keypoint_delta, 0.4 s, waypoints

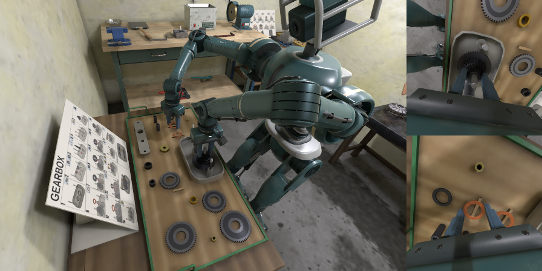R -107 646 776, 0 100 0, 83 0 -56, 47. L 44 579 532, 0 100 0, -93 0 -36, 33. Base. Camera 676, 4 68 73, 100 -7 0

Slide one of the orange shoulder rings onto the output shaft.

R501497500506500495490500506 L500497500489500495512501504 B500500500
